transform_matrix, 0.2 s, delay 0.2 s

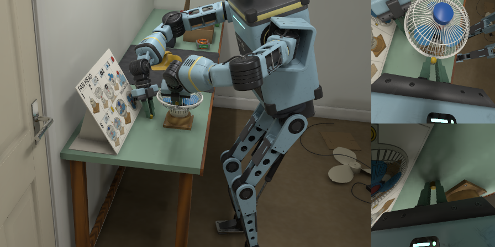R 497 -3 17, -19 38 -91, -88 -47 -1, 14. L 412 159 157, -17 -55 -82, -96 28 0, 14. Base. Camera 733 1821 991, -19 -86 -48, -98 18 6
right matrix: 0.424 -0.885 -0.193 0.497 -0.800 -0.466 0.378 -0.003 -0.424 -0.006 -0.905 0.017; gripper: 0.014
left matrix: -0.232 -0.959 -0.166 0.412 -0.787 0.285 -0.547 0.159 0.572 0.004 -0.820 0.157; gripper: 0.014
base: 0.000 0.000 0.000

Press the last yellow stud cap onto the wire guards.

right matrix: 0.424 -0.885 -0.193 0.497 -0.800 -0.466 0.378 -0.003 -0.424 -0.006 -0.906 0.016; gripper: 0.000
left matrix: -0.231 -0.959 -0.165 0.412 -0.787 0.284 -0.547 0.159 0.572 0.003 -0.820 0.149; gripper: 0.000
